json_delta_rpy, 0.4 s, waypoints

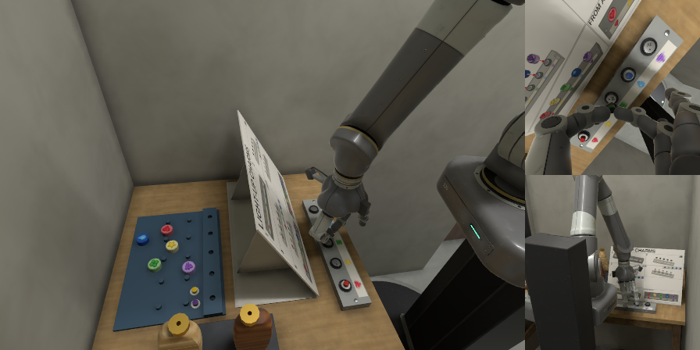R 389 -16 889, -2 -2 -100, -72 -69 3, 5, tips 0 -16 158, 30 95 176, 0 12 161, -30 95 176. Base. Camera 559 451 1451, 2 -77 -64, -100 -6 4

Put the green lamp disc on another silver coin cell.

{"arm": {"position": {"x": 0.8, "y": -0.1, "z": -13.8}, "grip": 0.00, "thumb": {"thumb_x": 0.0, "thumb_y": 3.6, "thumb_z": -2.5}, "index": {"index_x": 0.0, "index_y": 0.5, "index_z": -0.4}, "middle": {"middle_x": 0.0, "middle_y": -6.2, "middle_z": -3.5}, "ring": {"ring_x": 0.0, "ring_y": -0.3, "ring_z": 0.1}}, "base": {"forward": -0.2, "left": 0.0, "turn_left": 0.0}}
